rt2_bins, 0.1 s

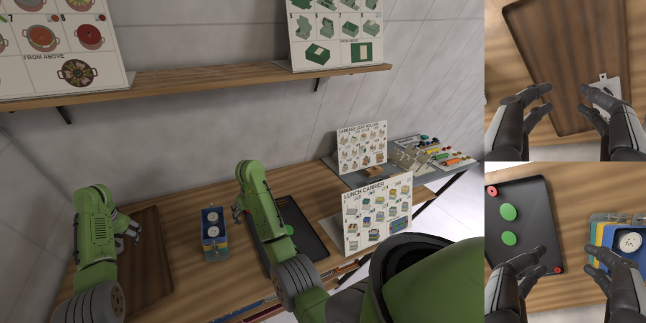R 502 -185 1043, 0 1 -100, 16 99 1, 57, tips 18 -35 146, 18 37 146, -18 38 147, -18 -38 147. L 589 289 1000, 0 0 -100, 15 99 0, 40, tips 18 28 146, 18 -28 146, -18 -28 147, -18 28 147. Base. Camera 115 -27 1692, 72 -25 -65, -32 -95 0

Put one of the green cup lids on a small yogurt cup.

0 126 112 120 128 128 128 142 128 128 128 128 128 128 128 128 128 128 128 128 128 128 128 128 128 128 174 128 128 128 128 128 128 128 128 128 128 128 128 128 128 128
